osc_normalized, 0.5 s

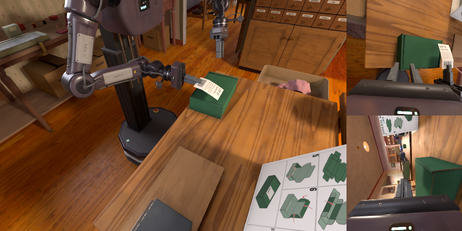R 420 -87 896, 99 11 -8, -8 0 -100, 0. L 430 129 920, 25 -33 -91, -1 -94 34, 30. Base. Camera 655 -658 1324, -38 58 -72, 86 51 -4

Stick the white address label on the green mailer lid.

[0.019, 0.334, -0.085, -0.011, 0.102, 0.004, 1.00, -0.001, 0.005, 0.000, -0.004, 0.000, 0.000, 0.46, 0.000, 0.000, 0.000]
